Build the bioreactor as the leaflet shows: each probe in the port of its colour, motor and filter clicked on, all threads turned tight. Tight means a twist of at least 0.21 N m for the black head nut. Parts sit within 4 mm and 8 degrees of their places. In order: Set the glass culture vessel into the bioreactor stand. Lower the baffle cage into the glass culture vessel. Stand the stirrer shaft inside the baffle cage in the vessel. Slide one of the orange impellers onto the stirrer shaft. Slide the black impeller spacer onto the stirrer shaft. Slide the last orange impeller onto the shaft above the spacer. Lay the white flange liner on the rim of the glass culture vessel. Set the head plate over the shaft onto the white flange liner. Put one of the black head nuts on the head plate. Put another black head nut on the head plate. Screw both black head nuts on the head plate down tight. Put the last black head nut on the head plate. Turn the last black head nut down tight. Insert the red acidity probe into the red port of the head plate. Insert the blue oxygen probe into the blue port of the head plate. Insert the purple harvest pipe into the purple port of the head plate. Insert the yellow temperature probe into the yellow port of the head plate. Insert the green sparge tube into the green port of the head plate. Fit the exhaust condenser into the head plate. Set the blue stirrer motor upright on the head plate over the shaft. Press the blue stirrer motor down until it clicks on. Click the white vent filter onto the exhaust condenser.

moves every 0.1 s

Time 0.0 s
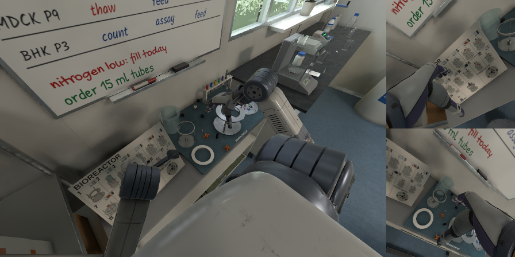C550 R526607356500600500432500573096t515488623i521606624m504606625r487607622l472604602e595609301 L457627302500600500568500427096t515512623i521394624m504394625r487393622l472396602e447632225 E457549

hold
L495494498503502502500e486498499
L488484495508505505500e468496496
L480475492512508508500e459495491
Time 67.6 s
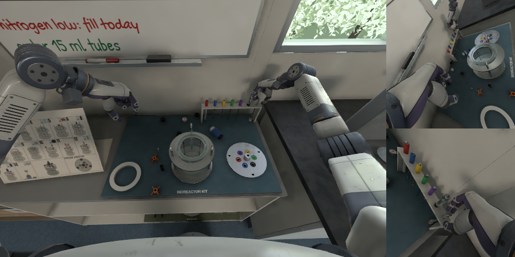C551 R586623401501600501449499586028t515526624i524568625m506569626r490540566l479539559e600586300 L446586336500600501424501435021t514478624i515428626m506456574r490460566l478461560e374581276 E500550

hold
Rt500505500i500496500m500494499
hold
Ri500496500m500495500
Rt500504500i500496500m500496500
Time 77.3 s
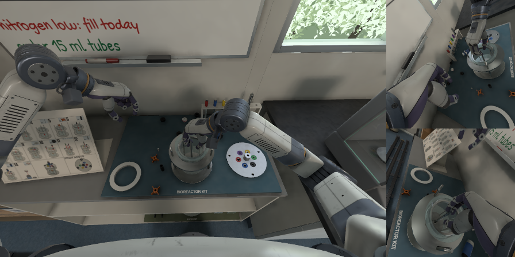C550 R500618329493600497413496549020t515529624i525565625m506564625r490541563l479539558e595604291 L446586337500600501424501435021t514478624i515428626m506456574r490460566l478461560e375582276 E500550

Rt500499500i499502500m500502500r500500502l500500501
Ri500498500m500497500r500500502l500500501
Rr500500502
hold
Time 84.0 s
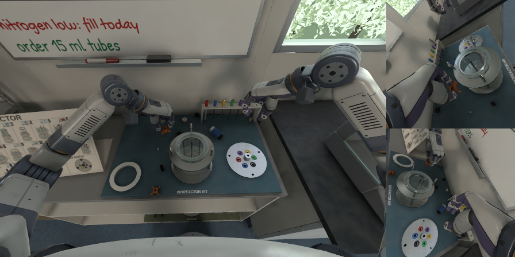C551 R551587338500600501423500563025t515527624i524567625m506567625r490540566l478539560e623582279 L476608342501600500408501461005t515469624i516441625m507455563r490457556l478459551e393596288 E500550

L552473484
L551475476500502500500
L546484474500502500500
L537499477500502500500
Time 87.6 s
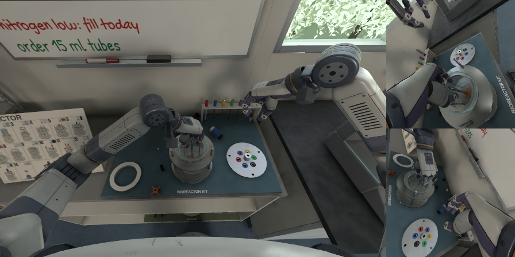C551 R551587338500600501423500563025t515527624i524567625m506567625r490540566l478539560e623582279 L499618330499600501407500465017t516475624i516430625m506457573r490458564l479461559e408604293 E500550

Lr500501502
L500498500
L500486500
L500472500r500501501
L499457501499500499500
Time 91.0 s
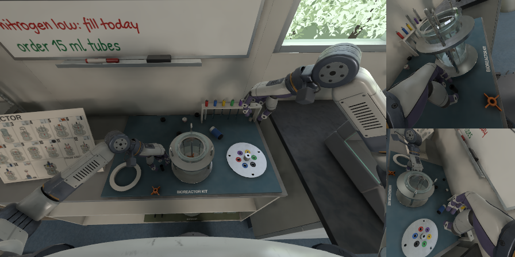C551 R551586338500600501423500563025t515527624i524567625m506567625r490540566l478539560e623582279 L465653323513597478414500449020t515477624i515429625m506456574r490460566l479461559e385609260 E500550

Lt500495500i500504500
hold
Li500504500
L500500500t500496500i500504500
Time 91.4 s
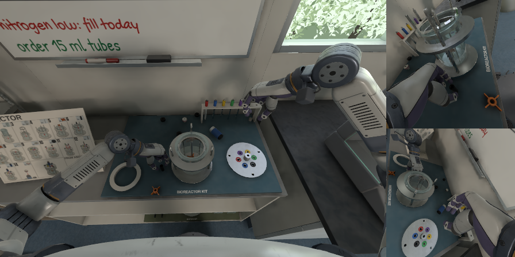C551 R551586338500600501423500563025t515527624i524567625m506567625r490540566l478539560e623582279 L465653323513597478414500449013t515473624i515432625m506456574r490460566l479461559e385609260 E500550

Li500504500
Lt500497500i500504500
Lt500497500i500505500
Lt500497500i500505500
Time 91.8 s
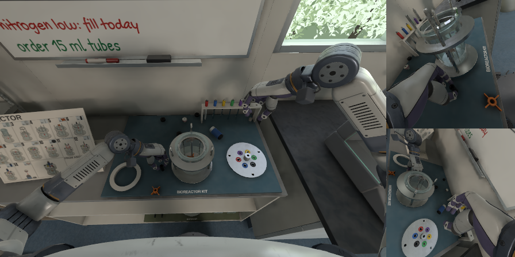C551 R551586338500600501423500563025t515527624i524567625m506567625r490540566l478539560e623582279 L465653323513597478414500449008t515469624i515437625m506456574r490460566l479461559e385609260 E500550

Lt500497500i501505500
Lt500496500i501505500
Lt500498499i500503499r500500499
Lt501493498i501507498m500500498r500500498l500500498
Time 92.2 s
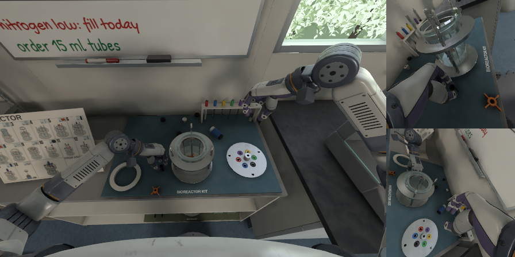C551 R551586338500600501423500563025t515527624i524567625m506567625r490540566l478539560e623582279 L465653323513597478414500449005t515468625i516440626m506456574r490460566l479461559e385609260 E500550

Lt501489496i501511496m500500497r500500497
Lr500500497l501500497
Lt501488497i502511496m500500497r500500497
Lt501489497m500500497r500500497l501499497
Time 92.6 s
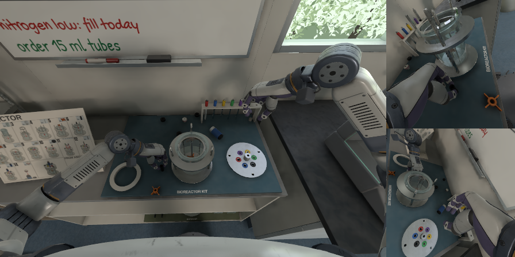C551 R551586338500600501423500563025t515527624i524567625m506567625r490540566l478539560e623582279 L465653323513597478414500449003t515467624i516441625m506456571r490460563l479461556e385609260 E500550

Lm500500497r500500497
Lm500500497r500500497l500500498
Lm500500497r500500497l500500498
hold
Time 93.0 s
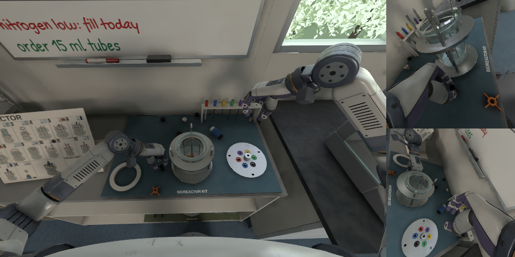C551 R551586338500600501423500563025t515527624i524567625m506567625r490540566l478539560e623582279 L465653323513597478414500449004t515467624i516441625m506456567r490460559l479461554e385609260 E500550

L500497500m500500497r500499498l500499498
L500493500
L500483500
L500472500m500499498r499499499l500499499
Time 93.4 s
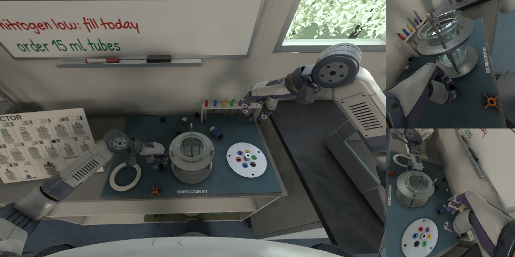C551 R551586338500600501423500563025t515527624i524567625m506567625r490540566l478539560e623582279 L465650323513597478414500449004t515467624i516441625m506456565r491459557l479460552e385609261 E500550

L500463500
L500459500
L500456500r500498499
L500455500
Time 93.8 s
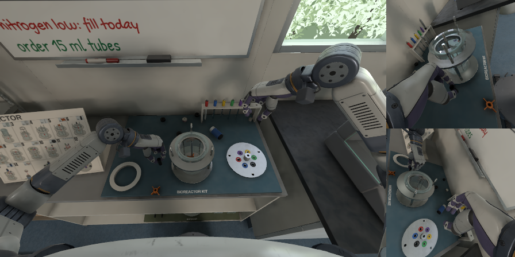C551 R551586338500600501423500563025t515527624i524567625m506567625r490540566l478539560e623582279 L465635323513597478414500449004t515467624i516441625m506455563r490458556l478459551e383604264 E500550

L500456500
L500457500
L500455500
L501456500
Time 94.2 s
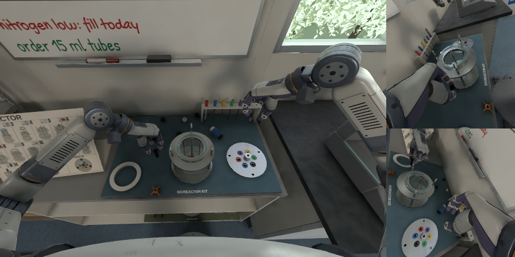C551 R551586338500600501423500563025t515527624i524567625m506567625r490540566l478539560e623582279 L465618323513597478414500449004t515467624i516441625m506455563r490457556l478459551e381599270 E500550

L501456500
L501456500
L506458502
L516462504
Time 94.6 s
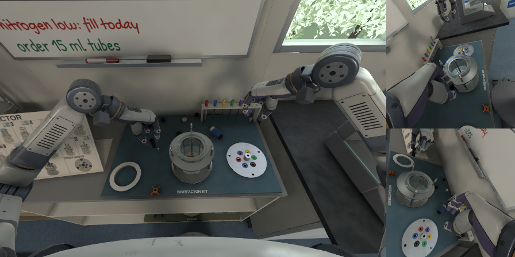C551 R551586338500600501423500563025t515527624i524567625m506567625r490540566l478539560e623582279 L465601324513597478414500449004t515467624i516441625m506455563r490457556l478459551e382594278 E500550

L531471507
L546484510
L556495513
L559499514t502488497i501510497
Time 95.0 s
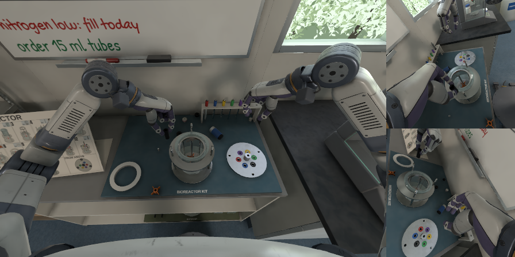C551 R551586338500600501423500563025t515527624i524567625m506567625r490540566l478539560e623582279 L481593327513597478414500449004t515467624i516441625m506455563r490457556l478459551e395593292 E500550

L553505512
L543514509
L528523506
L514528503
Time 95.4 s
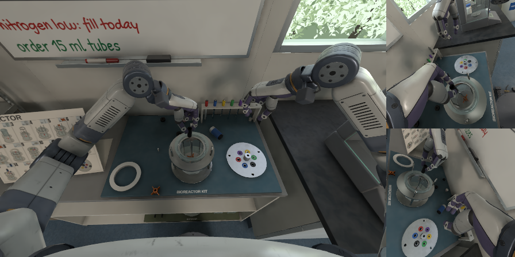C551 R551586338500600501423500563025t515527624i524567625m506567625r490540566l478539560e623582279 L498598331513597478414499449004t516466624i516440626m506455563r490457556l478459551e408595300 E500550

L504523501
L500513500
hold
L500501500
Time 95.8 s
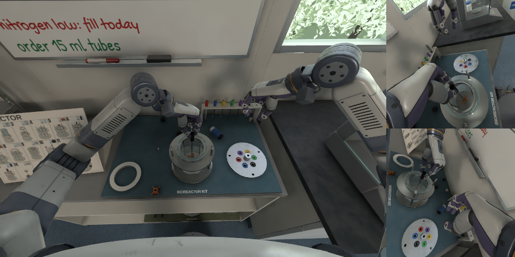C551 R551586338500600501423500563025t515527624i524567625m506567625r490540566l478539560e623582279 L499604331513597478414500449004t516466624i516440626m506455563r490457556l478459551e408598298 E500550

hold
hold
L498502499501500498500
L497505497502500497500
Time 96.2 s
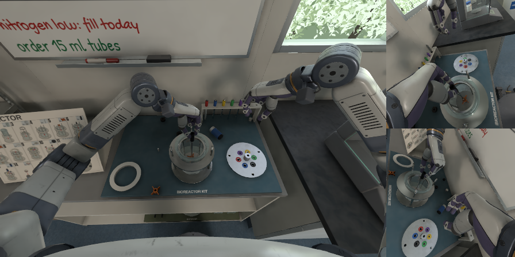C551 R551586338500600501423500563025t515527624i524567625m506567625r490540566l478539560e623582279 L499604331513597478414500449004t516466624i516440626m506455563r490457556l478459551e407598297 E500550

L497508497
L499510499
L500514500
L500519500
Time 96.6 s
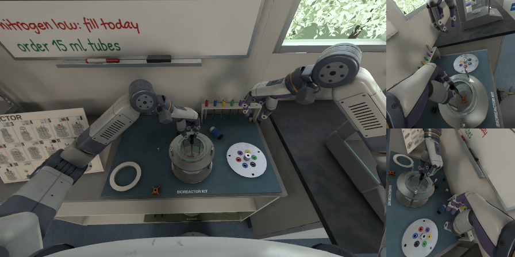C551 R551586338500600501423500563025t515527624i524567625m506567625r490540566l478539560e623582279 L498608330516597480414503449004t516466624i516440626m506455563r490457556l478459551e406601295 E500550

L500522500
L500522500
L500515500
hold
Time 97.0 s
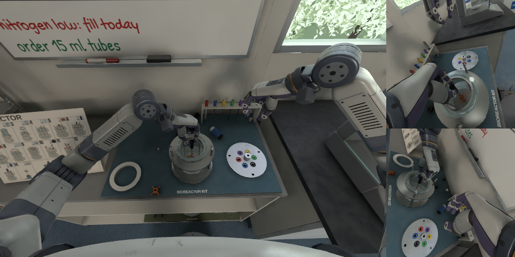C551 R551586338500600501423500563025t515527624i524567625m506567625r490540566l478539560e623582279 L498616330516597479414503449004t516466624i516440626m506455563r490457556l478459551e405604291 E500550

hold
hold
Lt500495498i501506498
Lt499500500i500501500
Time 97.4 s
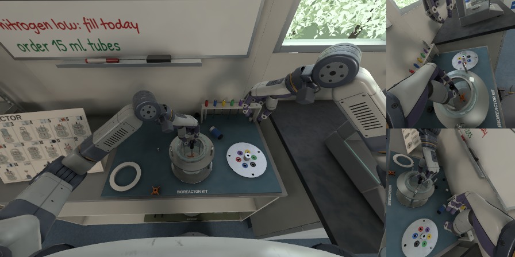C551 R551586338500600501423500563025t515527624i524567625m506567625r490540566l478539560e623582279 L498616330516597480414503449004t515467624i516440626m506455563r490457556l478459551e405604291 E500550

Lt500502500i500498500
Lt500504500i499496500
Lt500508500i499491500m500500502r500501502l500501501
Lt500507500m500502506r500503503l501503503
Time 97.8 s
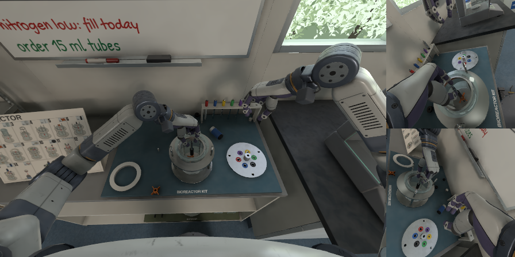C551 R551586338500600501423500563025t515527624i524567625m506567625r490540566l478539560e623582279 L498616330516597480414503449011t515471624i515436626m506455563r490457556l478459551e405604291 E500550

Lt500504500i500495500m500501504r500502506l500502505
Li500499499m500501507r500501504
Lm500500505l500500502
Li500501500m500500505r500500502l501500502
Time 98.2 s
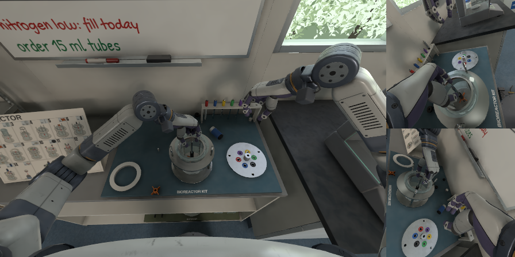C551 R551586338500600501423500563025t515527624i524567625m506567625r490540566l478539560e623582279 L498616330516597480414503449016t515475624i515431625m507456571r490460562l478461556e405604291 E500550

Lr500500502
Lm500500502r500500502
Lr500500502l500500502
Lr500500502
Lr500500502
L500497500l500500501
L500485500
